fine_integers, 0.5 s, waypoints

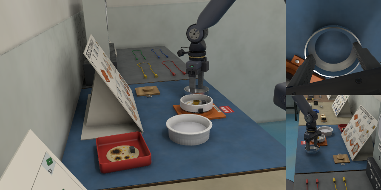R 312 -338 857, 0 0 -100, -84 -54 0, 74. Base. Camera 961 537 1225, -40 -85 -34, -90 44 -5
31167,-33773,85693,-27512,15124,-31,7416,0,0,0

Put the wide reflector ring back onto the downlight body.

34552,-29259,91584,-31011,4875,-62,7671,6,-4,-1
